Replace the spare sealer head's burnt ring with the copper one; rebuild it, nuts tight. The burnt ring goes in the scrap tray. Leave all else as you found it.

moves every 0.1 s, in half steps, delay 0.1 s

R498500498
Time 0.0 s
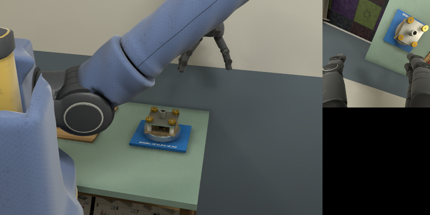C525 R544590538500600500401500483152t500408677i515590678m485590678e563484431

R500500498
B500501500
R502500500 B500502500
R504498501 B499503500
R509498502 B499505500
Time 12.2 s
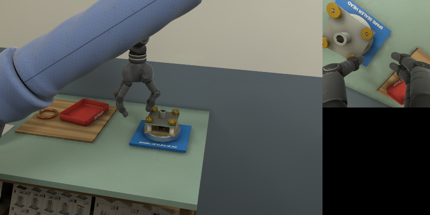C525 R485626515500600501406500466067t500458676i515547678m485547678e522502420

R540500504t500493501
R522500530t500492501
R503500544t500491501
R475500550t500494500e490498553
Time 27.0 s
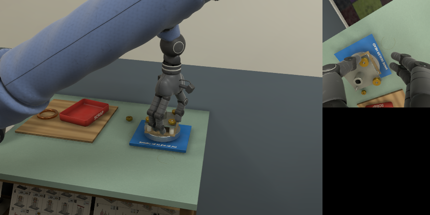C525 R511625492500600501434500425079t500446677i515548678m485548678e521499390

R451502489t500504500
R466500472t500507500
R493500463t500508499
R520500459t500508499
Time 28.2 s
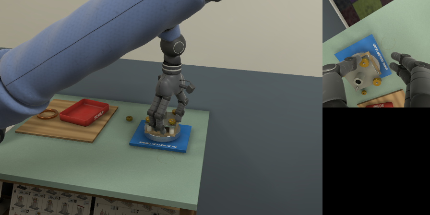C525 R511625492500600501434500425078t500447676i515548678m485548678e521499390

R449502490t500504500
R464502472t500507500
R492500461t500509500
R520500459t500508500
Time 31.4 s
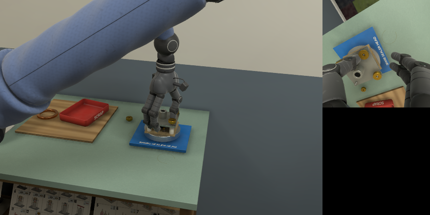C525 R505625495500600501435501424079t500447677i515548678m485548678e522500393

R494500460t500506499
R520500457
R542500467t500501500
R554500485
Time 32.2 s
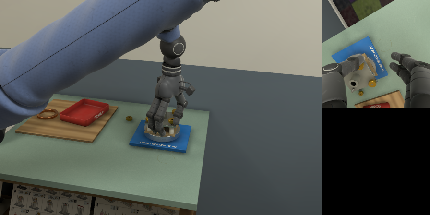C525 R512625488500600500435500424069t500456676i515548678m485548678e520499385

R485502536
R501500524
R513500516t500503500
R515500515t500504500i500495494m500496496
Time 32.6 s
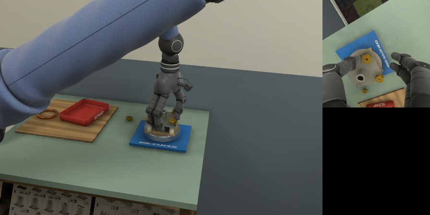C525 R511625495500600500435500424078t500447677i515548678m485548678e522500393

R513500516t500510492i500487482m500488484
R511500516t500512487i500488484m500487483
R508504511t500512484i500490490m500489488
R505506507t500511489i500490497m500490496
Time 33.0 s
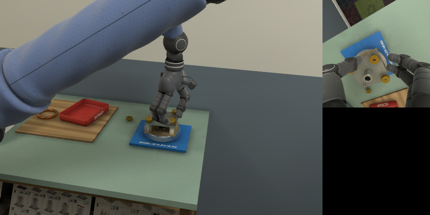C525 R514625499500600500435500424055t500457670i515535663m485536664e522501396

R503510504i500494499m500494499
R500516500t500504498i500494500m500495500
R500518498t500503500i500495500m500495500
R498514500t500506500m500495500
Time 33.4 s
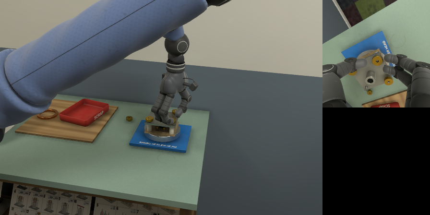C525 R515628500500600500435500424036t500468658i515527660m485527660e523502397

R498510500t500503500i500500499m500500499
R498508498t500505498i500498498m500498498
Rt500506500i500495500m500495500
Rt500509501i500496501m500496501
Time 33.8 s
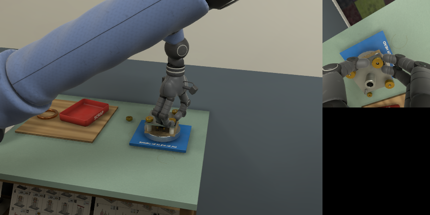C525 R515630500500600500435500424028t500473658i515523659m485524659e524504398

Rt500503501i500496501m500496501
Rt500499500i500496500m500496500
Rt500502497i500497498m500497498
Rt500507495i500494497m500495497
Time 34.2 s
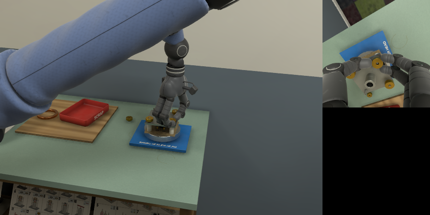C525 R515630500500600500435500424018t500478659i515519660m485519660e524504398

Rt500511494i500493496m500493496
R498500498500498500500i500493496
R498500498500488500500t500509496i500491496m500492497
R498498498500474500500
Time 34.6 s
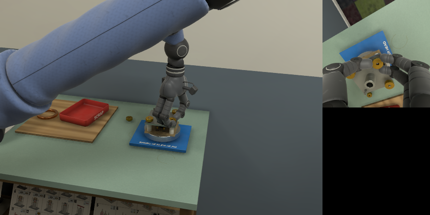C525 R515630500500600500435500424013t500481656i515517659m485517659e524504398

R498498498500458500500t500509496i500490496
R498496500500448500500m500492497
R498496500500458500500
R498496498500474500500
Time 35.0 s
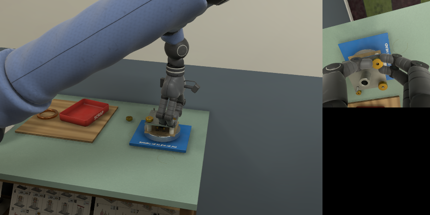C525 R515630500500600500460500409013t500481657i515517659m485516659e523501399

R498496498500486500500
Rt500508497i500492496m500493497
Rm500494497
Ri500492497
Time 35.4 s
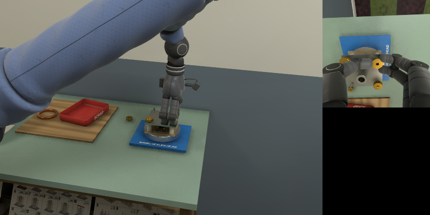C525 R515629500499600500472500404013t500481657i515517659m485516659e522500399

R498498498t500508497i500493497
R498490498
R498482498t500506498i500494497m500496498
R500474498t500504498i500495498m500497499
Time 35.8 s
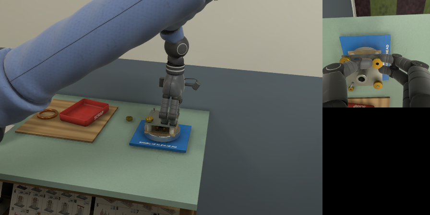C525 R515629500499600500472500404013t500481658i515517660m485516659e522500399

R500472498
R498482490500498500500
R498494478500496500500
R499502453500490500500
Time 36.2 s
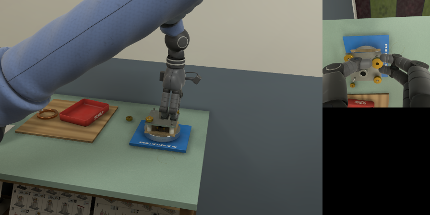C525 R515624499500600500472500404014t500480658i515517660m485517660e520497397

R498508429498484500500
R498524407498478500500
R499542394498474500500
R498564396498476500500t500506497i500494497m500496498
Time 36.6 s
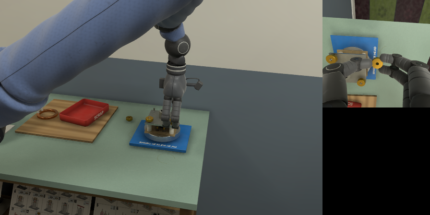C525 R515626485500600499483499401014t500480658i515517660m485517660e517495385

R498576409498478498500m500495498
R499576431498484498500t500507497i500493497
R499568451498488500500
R497556472
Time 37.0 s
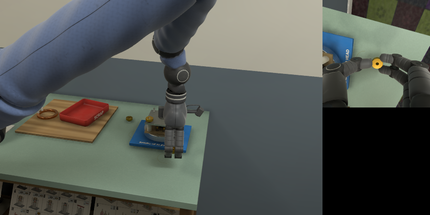C525 R515641466500600498499498400014t500480658i515517660m485516660e516497374

R498542488
R497528496
R498518498
hold
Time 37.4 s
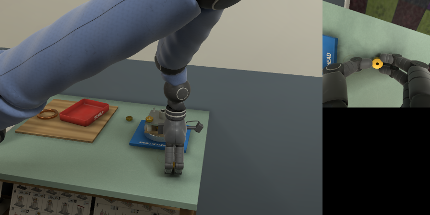C525 R515651462499600498502498400014t500481658i515517660m485516660e519501375

hold
Rt500505498i500495497m500496498
Rt500502499i500498499m500499499
Rt500499500i500501500m500501500
Rt500498500i500502500m500502500
Rt500497500i500503500m500503500
Rt500496500i500504500m500504500
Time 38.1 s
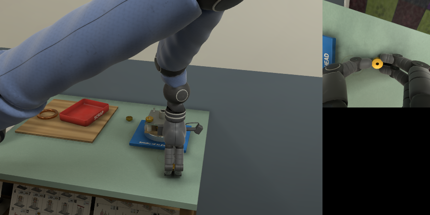C525 R515652462500600498502498400017t500479658i515518660m485518660e520501376

Rt500495500i500506500m500506500
Rt500495501i500504500
Rt500496501
Rt500497501m500501500
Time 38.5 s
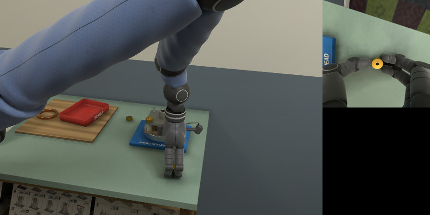C525 R515652462500600498502498400027t500474658i515524660m485523660e520501376

R498500500
R498486500t500498501
R498468500t500494501i500505500m500504500
R498442498t500490503i500513504m500513504
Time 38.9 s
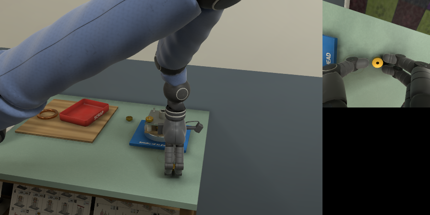C525 R515650462500600498502498400031t500471659i515524660m485524660e519500375

R496420503500498500500t500488511i500520517m500520517
R489410518500494500500t500484517i500514515m500514515
R481410536500490500500e496500489
R467416562500484500500i500504504m500504504e514514511
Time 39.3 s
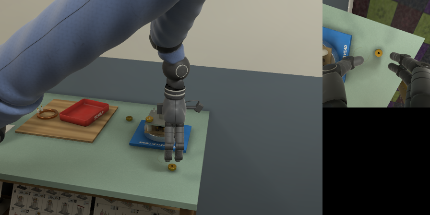C525 R513632465500600498505498400067t500454673i515544675m485544675e512492371

R458424584500480502500
R448444598500476502500
R447468602502474502500
R453488591502476502500
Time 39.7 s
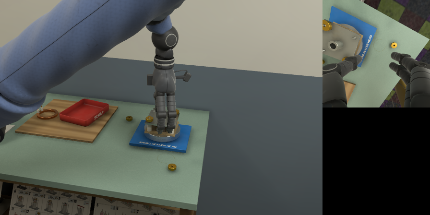C525 R504617483501600499520499402074t500451677i515547678m485547678e514492379

R461498573502482502500
R471508551502488502500
R482512530502492500500
R491510514502496500500
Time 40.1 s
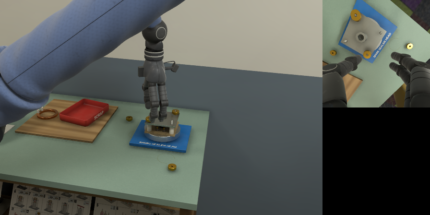C525 R497617497500600499532499405074t500451677i515547678m485547678e517494395

hold
hold
hold
R500510498
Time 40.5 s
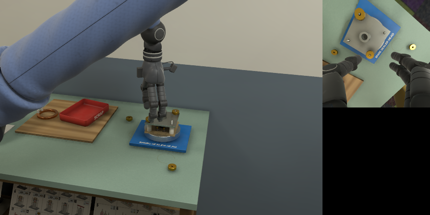C525 R497618498500600500533500406074t500451677i515547678m485547678e518494397

R500520498
R500528498
R500530498
R498524498
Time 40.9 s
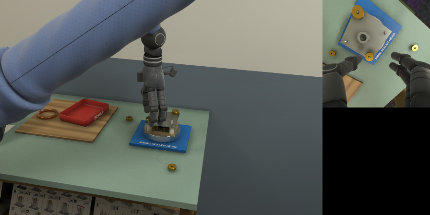C525 R497623498500600500533500406074t500451677i515547678m485547678e519496398

R496516493
R486508470
R477502447
R486500442
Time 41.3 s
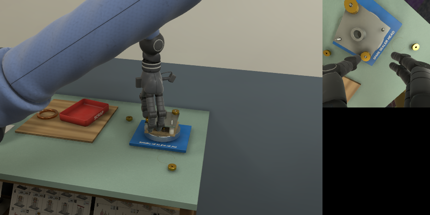C525 R495626494500600500533500406077t500448677i515547678m485547678e520498397

R507500452t500504500
R530500476t500505500
R544500497
R549500523t500501500
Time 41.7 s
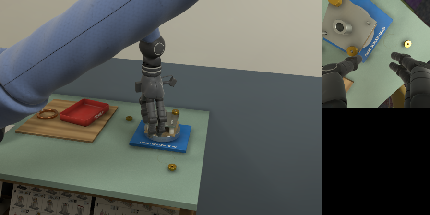C525 R497626486500600500534500406070t500455676i515547678m485547678e519496388

R539502541t500497500
R515500546t500494500
R490500543t500490501
R466500525t500490501
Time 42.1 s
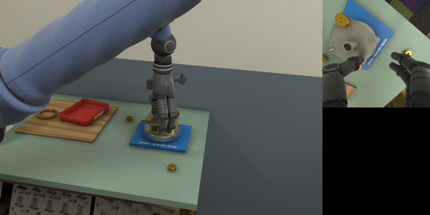C525 R504626494500600500533500406067t500458676i515547678m485547678e520497392

R452500503t500490501
R448502476
R459502459
R482502453t500504500
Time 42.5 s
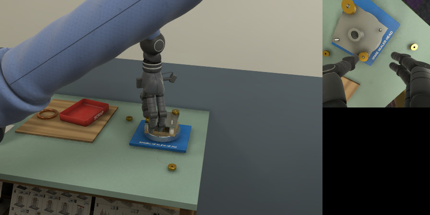C525 R495626493500600500533500405082t500443677i515547678m485547678e520498395

R506500456t500506500
R527500474t500508500
R544500497t500508500
R551500522t500507500
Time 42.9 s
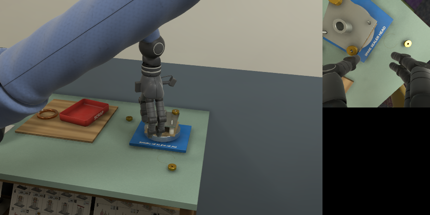C525 R496626486499600500535501406075t500450677i515547678m485547678e519497387

R545502544
R516502548t500495500
R490500543t500492501
R466500525t500490501
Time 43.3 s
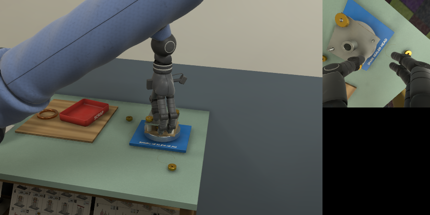C525 R504626494500600500533500406066t500459676i515547678m485547678e520498392

R452500503t500490501
R446502476t500494500
R457502458
R482500451t500504500
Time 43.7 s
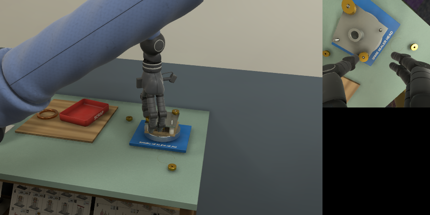C525 R495626493500600500533500405081t500444677i515547678m485547678e521498395

R506500456t500506500
R528500476t500507500
R544500497t500507500
R551500522t500506500
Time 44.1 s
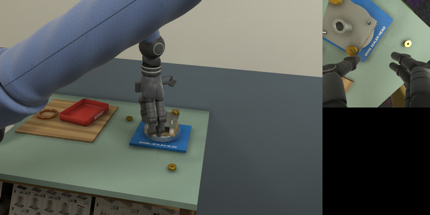C525 R496626486499600500535500406075t500450677i515547678m485547678e519497388

R545500544
R516500548t500495500
R490500543t500492501
R466500525t500491501
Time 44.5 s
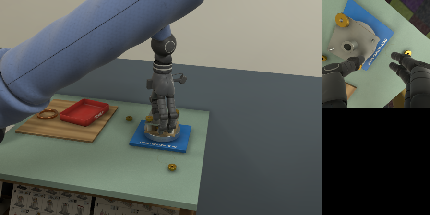C525 R504626494500600500533500406066t500458676i515547678m485547678e520498392

R452500503t500490501
R446502476t500494500
R457502458
R482500451t500504500
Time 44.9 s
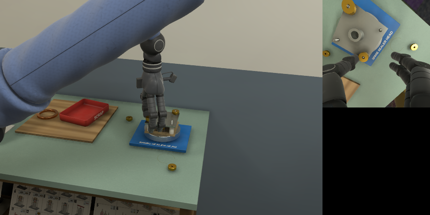C525 R495626493500600500533500405081t500443677i515547678m485547678e521499395

R506500456t500507500
R528500476t500508500
R544500497t500508500
R551498522
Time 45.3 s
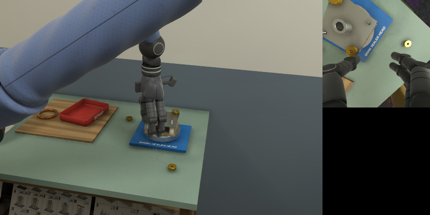C525 R497626486499600500535500406074t500451677i515547678m485547678e519498388

R543500542t500499500
R516500548t500495500
R490500543t500492500
R466500525t500491501
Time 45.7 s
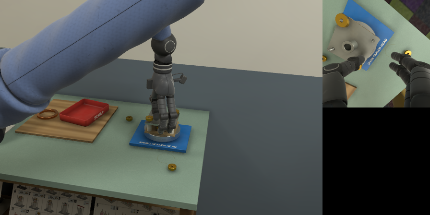C525 R504625494500600500533500406067t500458676i515547678m485547678e520498392

R453500507t500491501
R458500506t500495500
R478502513
R492502512t500502500
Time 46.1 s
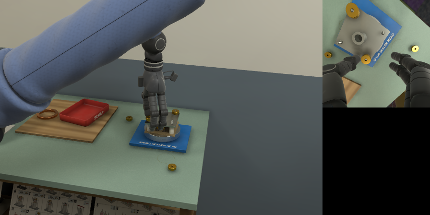C525 R497625497501600500533500406077t500447677i515547678m485547678e521499397

Rt500503500
hold
Rt500502500
R495500495e497496495
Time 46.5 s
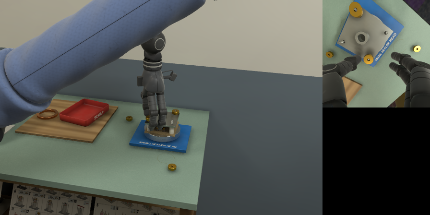C525 R497626498500600500533500406075t500450676i515547678m485547678e522500399

R486500470e493490475
R479498443
R488498439
R507500452t500505500
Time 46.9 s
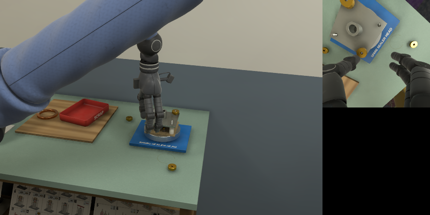C525 R494625491500600500533500406078t500447677i515547678m485547678e520498394

R530500476t500505500
R544500497t500504500
R547500523500502500500
R539502541t500496500
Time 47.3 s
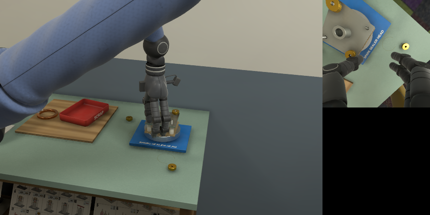C525 R500625487500600500534500406069t500456676i515547678m485547678e519497387

R515502546t500493501
R490502543t500490501
R466502525
R454502507t500495500
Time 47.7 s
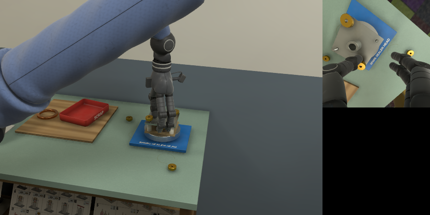C525 R503625496499600500533500406074t500451677i515547678m485547678e521499394

R464500505t500499500
R480500514
R490502520t500503500
R490502520t500504500i500496495m500496495
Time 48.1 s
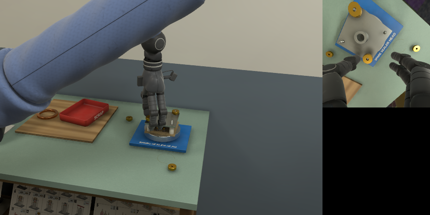C525 R497625498500600500533500406077t500448677i515547678m485547678e521499398

R490500520t500510491i500488483m500488483
R491500518t500512485i500488483m500488483
R494502513t500512484i500490489m500490489
R496504509t500510490i500490496m500490496
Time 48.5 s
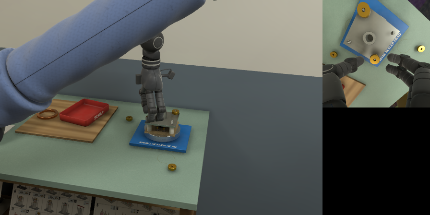C525 R495626503500600500533500406051t500460666i515534662m485534662e522500403

R497512505i500490499m500490499
R496518501t500504499i500494500m500495500
R498518498t500505500i500495500m500495500
R498514498t500506500
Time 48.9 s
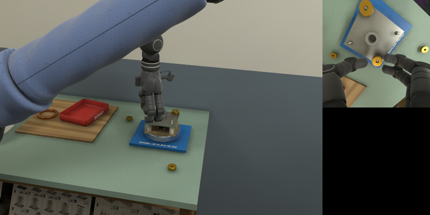C525 R495628504500600500533500406034t500469659i515525660m485525660e523502405

R498510498t500502500i500500499m500500499
R498506498t500503499i500498499m500499499
Rt500502500i500497500m500497500
Rt500505500i500496500m500496500
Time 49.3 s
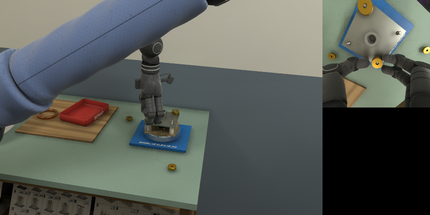C525 R495630504500600500533500406026t500474658i515522659m485523659e524503406

Rt500505501i500496501m500496501
Rt500504500i500496500m500496500
Rt500504500i500501500m500496500
Rt500500499i500499499m500499499
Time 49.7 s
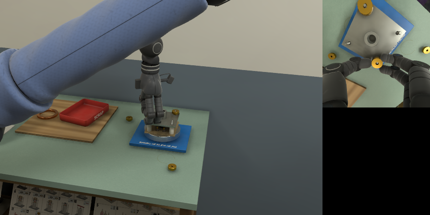C525 R495630504500600500533500406017t500478659i515519660m485518660e524503406

Rt500503497i500496498m500498498
Rt500506496i500492497m500495497
Rt500507496
R498500500500498500500t500507497i500493497m500494498
